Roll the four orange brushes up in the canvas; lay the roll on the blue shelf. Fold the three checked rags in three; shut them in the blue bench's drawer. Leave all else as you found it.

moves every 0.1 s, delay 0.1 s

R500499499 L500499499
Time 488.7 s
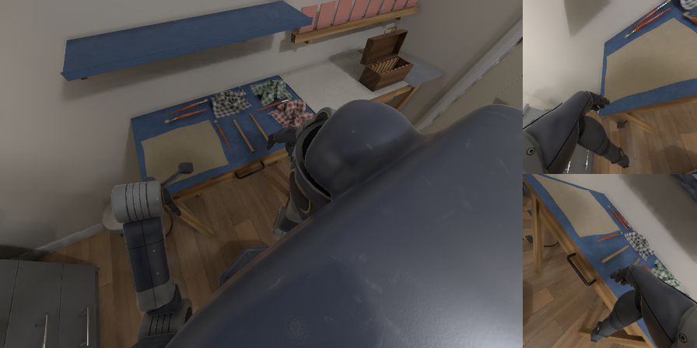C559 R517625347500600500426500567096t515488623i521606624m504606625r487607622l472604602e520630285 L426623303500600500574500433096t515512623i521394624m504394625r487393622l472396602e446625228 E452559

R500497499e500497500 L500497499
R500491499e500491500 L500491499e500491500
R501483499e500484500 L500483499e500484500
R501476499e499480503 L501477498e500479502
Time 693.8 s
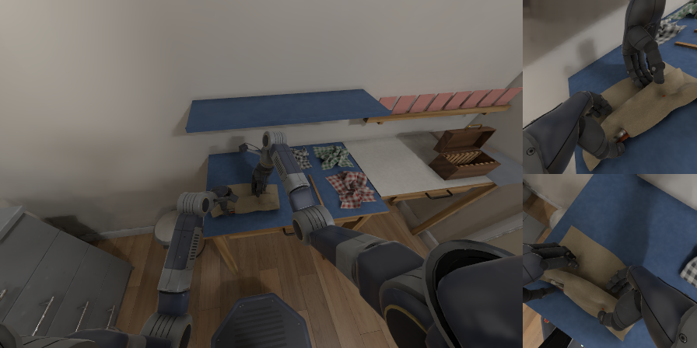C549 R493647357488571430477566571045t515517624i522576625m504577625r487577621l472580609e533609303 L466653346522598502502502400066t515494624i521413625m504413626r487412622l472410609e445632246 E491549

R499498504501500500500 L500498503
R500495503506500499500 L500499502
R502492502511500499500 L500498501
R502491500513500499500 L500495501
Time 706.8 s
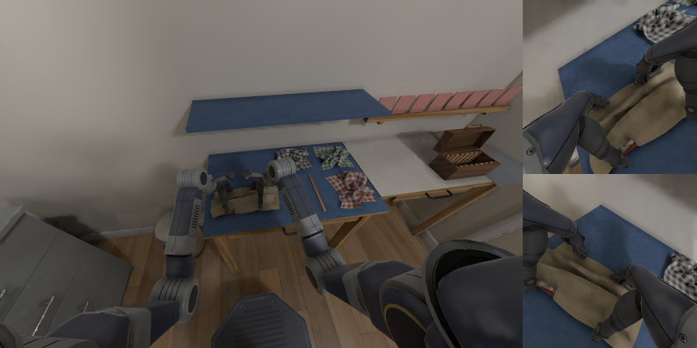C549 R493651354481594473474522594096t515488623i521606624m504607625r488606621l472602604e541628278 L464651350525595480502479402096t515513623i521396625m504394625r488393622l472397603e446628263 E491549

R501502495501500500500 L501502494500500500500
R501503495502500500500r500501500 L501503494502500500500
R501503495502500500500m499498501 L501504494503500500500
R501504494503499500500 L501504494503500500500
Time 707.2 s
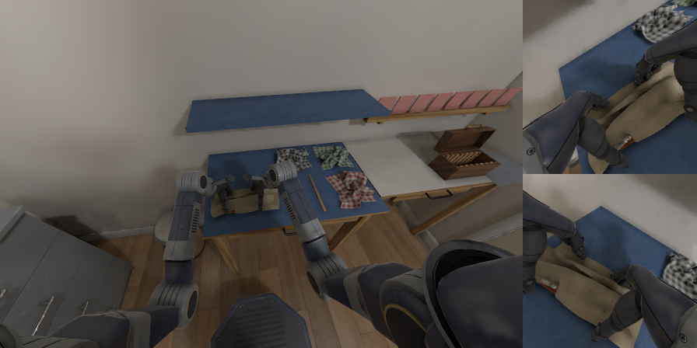C549 R494652353481595476474518595096t515488623i521606624m505607625r488606622l472602604e542629275 L465652348525595483502482402096t515513623i521396625m504394625r488393622l472397603e446629259 E491549

R501505494504499500500 L501504494503500501500
R501505494504500501500 L501505494504500501500
R501505494504500501500m499497501 L501505494504500500500
R501506493505500500500m499496500 L501505494505500501500m499503500
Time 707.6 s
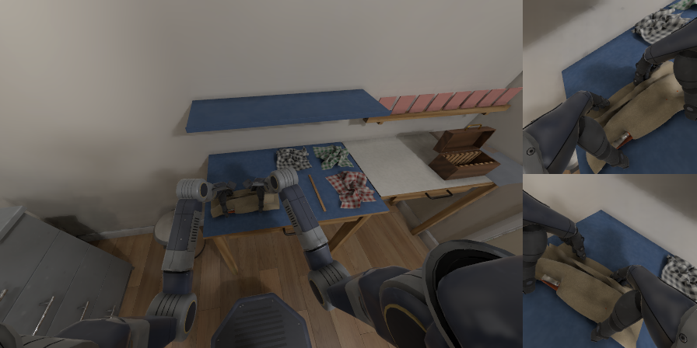C549 R494653351480596484473511596096t515488623i521606624m504608625r488606621l472602604e544630269 L465653347524597490502489401096t515513623i521396625m504394625r488393622l472397603e446631254 E491549

R501506494506500500500 L501506494506500501500
R501505495504500501500 L501505495504500500500
Rm500497501 L501503496501500500500
R501502498
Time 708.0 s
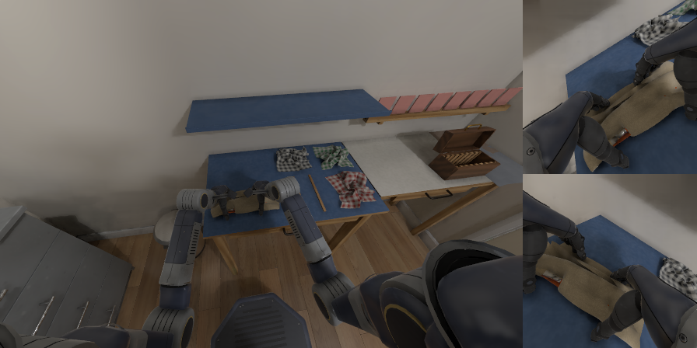C549 R494654350479597491473503596096t515488623i521606624m503606625r488606621l472602604e545632264 L465654346523597498503497400096t515513623i521396625m504393625r488393622l472397603e445632249 E491549

hold
Lm500503501
hold
hold
hold
Lm500503501
hold
Lm501503502
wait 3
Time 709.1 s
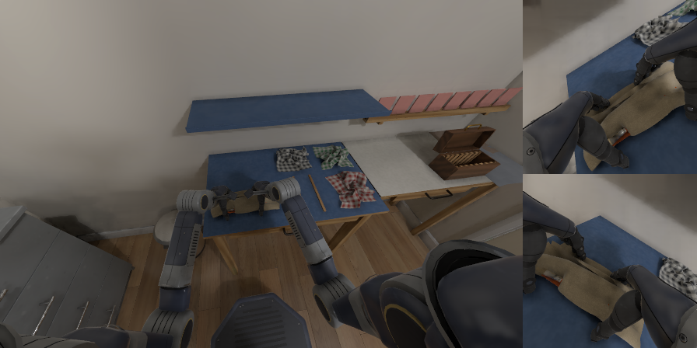C549 R494654350478597492473502596096t515488623i521606624m504606625r488606621l472602604e545632264 L465654346523597498503498400096t515513623i521396625m504394625r488393622l472397603e445632248 E491549

hold
Lm500503500
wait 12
Rm500498501
hold
hold
hold
Lm501502500
hold
Lm501502501
hold
hold
Lm500502501
hold
hold
hold
R500502498t500510501i500490501m500493500r500494500l500494503 Lt500488502i500506501m500507500r500506500l500505503
R500502497500500500500t500516501i500484501m500488500r500488500l500489505 L501502498t500482502i500512501m500512500r500512500l500510505
Rt500515501i500486501m500488500r500488500l500489505 L501502497500500500500t500483501r500512500l500510505
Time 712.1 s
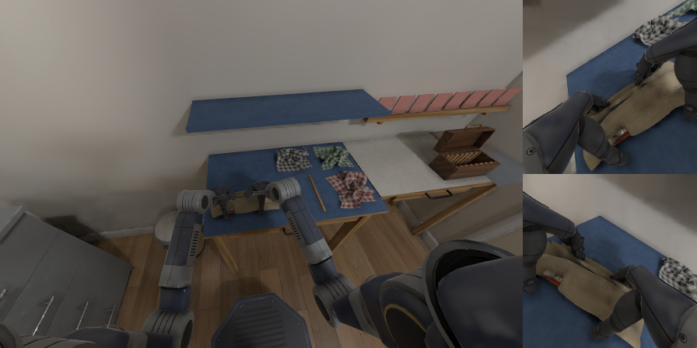C549 R494654350478597492473502596086t515497624i521595625m504602625r488600622l472595607e545632263 L465654346523597498503498400087t515502624i521403627m505397625r488399622l472403606e445632248 E491549

R501502497t500512500i500489500m500488500r500488500l500495502 L501502496t500488500i500506498m499513500r500512500l500511503
R501502497t500506500i500495500m500488500r500489500l500496500 L500502496t500495500i500506499m499512500r500511500l500504501
R501502497500500500500t500504500i500496500m500489500r500495500 L500502497t500497500i500503499m500512500r499505500l500503501
R501502497m500495500r500496500 L500502497500500500500t500499500i500505500m500505500r499505500l500501500
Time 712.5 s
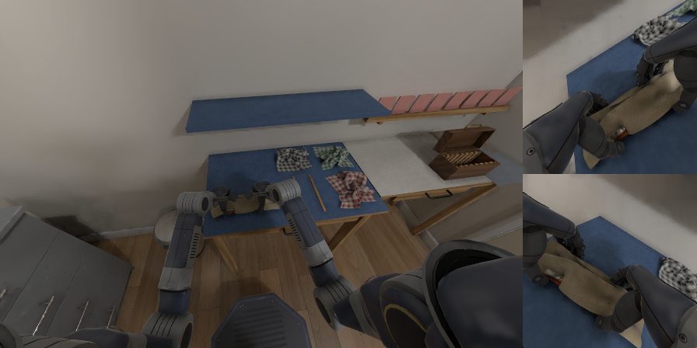C549 R494654349478597493473501596064t515508624i521586625m504589625r488587621l473587609e546632263 L465654345522597499503499400066t515492624i521412625m504410625r488412622l472411609e445632247 E491549

R500502497500500499500t500502500m500501500r500495500l500497500 Li501500500m500501500r499504500l500503500
R500502497t500506500i500497500m499500500r500494500 L500502497t500495500i500503500m500500501r500506500l500504500
R501502497500500500500 L500502497500500500500t500494500i500503500m500501500
R501502497t500505500i500497500r500497500l500498500 L500502497t500494500m500502500r500504500
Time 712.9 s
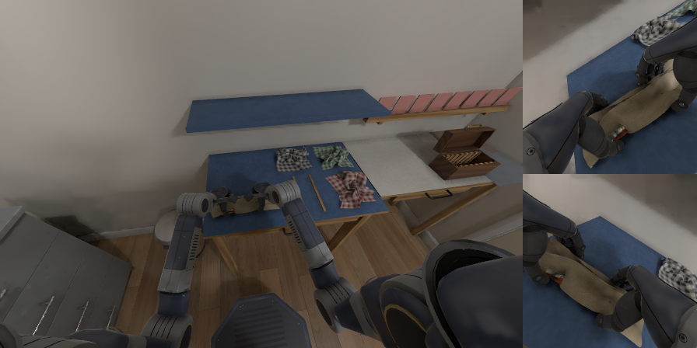C549 R494654349479598494473500596058t515512624i521583626m504587625r488583621l472584609e546632262 L465654344522598500502500400060t515488624i521415625m504412625r488416621l472415609e445632246 E491549

R501502497500500500500i500498500m500497501r500496500l500497500 L501502497t500503500i500501500m500504500r500498500l500497500
R501502497 L501502497500500500500t500505500i500499500m500505500l500497500
R501502497500500500500m500497500r500497500l500498500 L500502497
R501503497i500499500r500498500l500498500 L500502497500500499500m499504501r500498500
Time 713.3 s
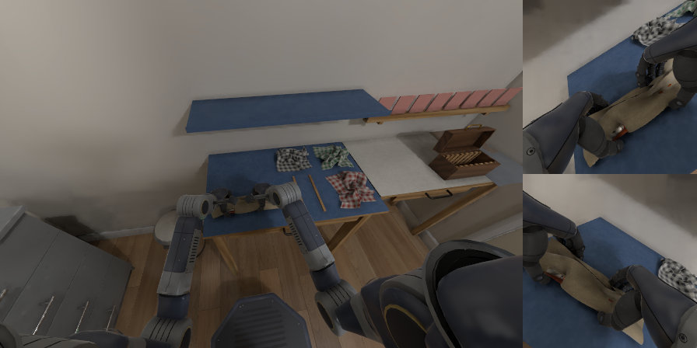C549 R494654348478597495473499596053t515516624i521581626m504586625r488579621l472581609e546632260 L465655344522598502502501400059t515490624i521416625m505415625r488415621l472413609e445632244 E491549

R501503497500500500500t500499500r500498500 L500502497
R501503495i500499500m500498500 L500502496500500500500
R501502494500500500500l500499500 L501503494r500501500
hold
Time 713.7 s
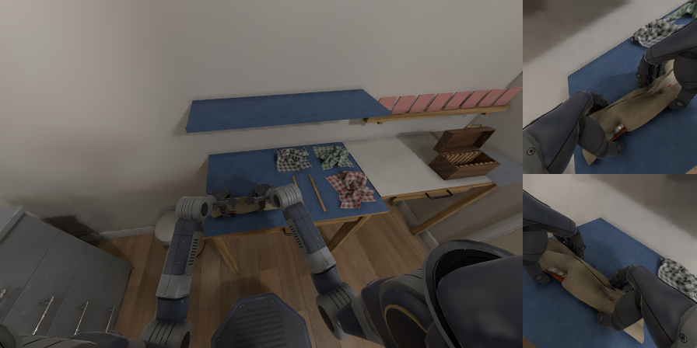C549 R494655347478597496473498596053t515515624i521581626m504584625r488578621l472579609e547633258 L466654343522597503502503400060t515490624i521416625m504415626r488414621l472413609e445633243 E491549

R501502498t500494500i500504500m500500501r500506500l501506500
Lm500504500
Rt500496500r499507500
Rm499501500r499504500l500503500
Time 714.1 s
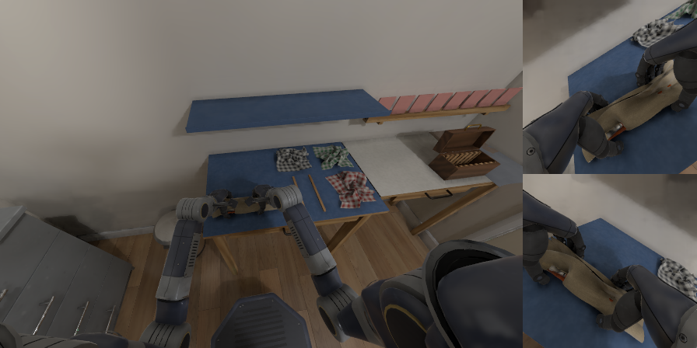C549 R495655347478597496473498596059t515510624i521584626m504584625r488583621l473585609e547633258 L466655343522597503502503400060t515490624i521416625m504415626r488415621l472413609e445633242 E491549

Rr500501500
Lm500504500
hold
Rt500501500r500499500l500499500 L500502498t500499500i500501500r500501500l500501500
R501501499501501500500t500502500r500494500l500494500 L500501497501500500500t500498500m500502500r500506500l500506500
R501500498504501500500t501506500i500498500m500499500 L500500497503500500500t500494500i500503500l500506500
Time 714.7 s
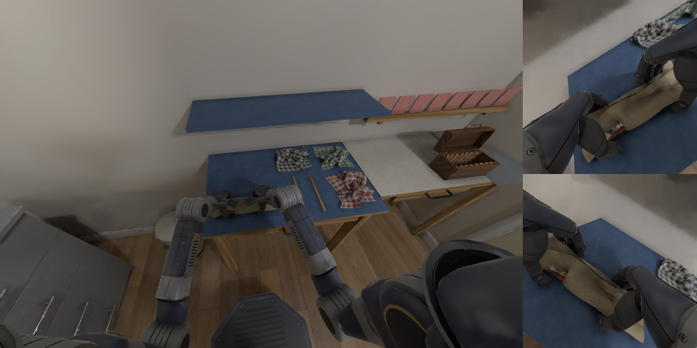C549 R495655347478597497473497596059t515510624i521584626m504584625r488584621l473585609e547633258 L466655342522597504502504400058t515490624i521416625m504417625r488417621l472415609e445633241 E491549

R501498497505500501500i500497500 L500498497505499501500t500494500i500503500r500505500
R501497497506500501500t500506500m500498500r500498500 L500497497506499501500t500494500i500503500m500502500r500503500l500502500
R501497498506500501500t500505500i500497500m500497500r500497500l500498500 L501497498506500501500t500495500i500503500m500503500r500503500l500503500
R500497498506500501500i500497499m500497500r500497500l500497500 L501496498506500501500t500502500i500501500m500501500r500497500l500497500
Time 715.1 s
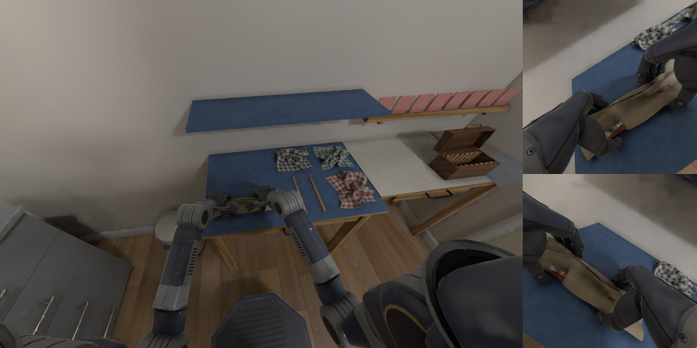C549 R495654346477597505474488596050t515516624i521581626m504582625r488579621l473581609e549633253 L466654342521597512502511401049t515483624i521420625m504419625r488423621l472421609e444633237 E491549

R500497498505500501500t500497500i500499500r500502500l500503500 L500496498505500500500t500504500
Rl500504500 Li500499500
hold
hold
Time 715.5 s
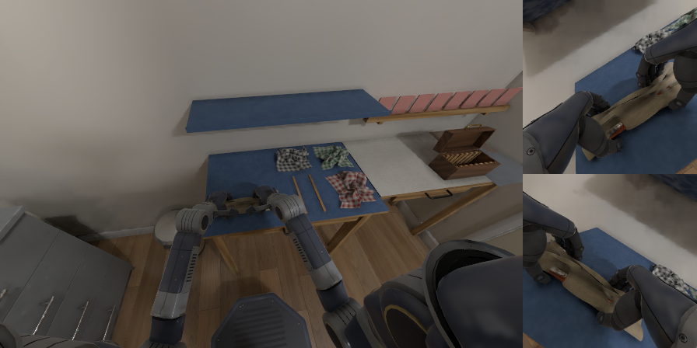C549 R495653346476597510474484595051t515514624i521580626m504580625r488580621l473583609e549633251 L466653342521597516502516401052t515487624i521420625m504419625r488419621l472417609e444633234 E491549

Rr500501500 L500500500
hold
Rt500503500i500496500m500497500r500497500l500496500 L500499499501500501500t500496500i500504500m500504500r500504500l500504500
R500499498503500500500t500505500i500498500m500499500r500494500l500494500 L500498498503500501500t500495500i500502500m500501500r500506500l500506500
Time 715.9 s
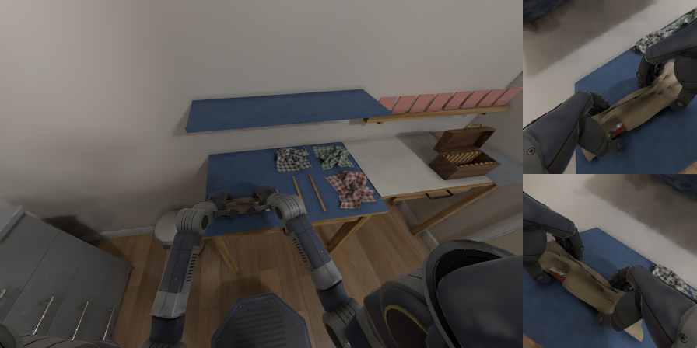C549 R495653346476597509474484595052t515514624i521580626m504580625r488581621l473583609e549633251 L466653342520597516502516401052t515487624i521420625m504419625r488419621l472417609e444633234 E491549

R501498497505500500500t500503500i500497500m500497500r500497500l500497500 L501498497505500501500t500497500i500503500m500503500r500503500l500503500
R501497496505500501500t500503499i500498499m500499500r500495500l500495500 L501498496505500501500t500496500i500502500r500505500l500505500
R500497496505500501500t500505499i500496499m500498500r500496500 L501498497505500500500t500495500i500503500m500502500
R500498497506500501500t500499500i501500500r500501500l500502500 L501498497505500500500t500501500i500501500r500499500l500498500
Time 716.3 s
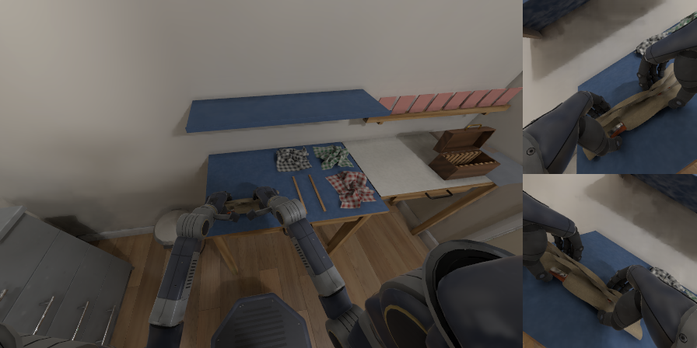C549 R495652345475595517474477594042t515519624i521576625m504577625r488574621l473575609e551633246 L466652341519595523502523403042t515481624i521424625m504423625r488426621l472424609e444633230 E491549

R500498497506500501500i500501501 L500498497506500501500i500499500
R500498497506500501500 L500498497506500501500i500499500
R500498497505500501500 L501498497505500501500t500501500
Lr500499500
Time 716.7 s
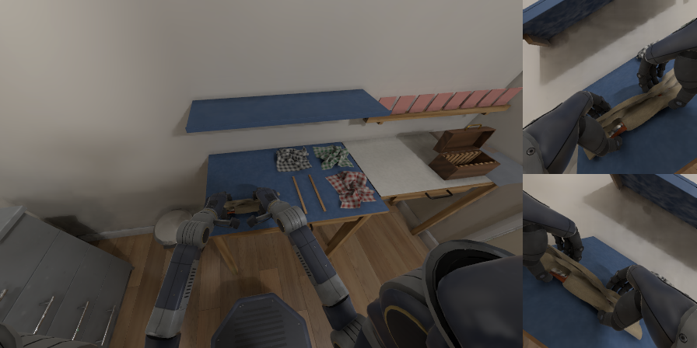C549 R495651345474593525474468591045t515517624i521577626m504576625r488577621l473579609e552632242 L466651340518593531502531405045t515483624i521423625m504423625r488423621l472420609e443632225 E491549

L500499499501500500500
hold
hold
R501499498502500500500t500505500i500494499m500496500r500495500l500495500 L500499498502500500500t500495500i500505500m500505500r500505500l500504500
